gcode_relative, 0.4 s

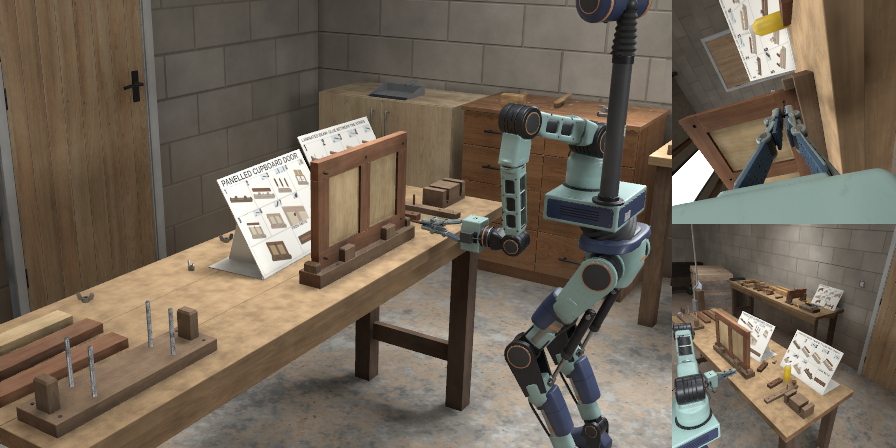R 391 334 71, 100 2 1, 0 1 -100, 6. Base. Camera -824 2538 905, 55 -77 -32, -82 -58 0

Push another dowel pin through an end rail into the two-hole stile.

G91 G1 X27.9 Y4.4 Z0.0 A-0.7 B0.1 C0.0 S0.0
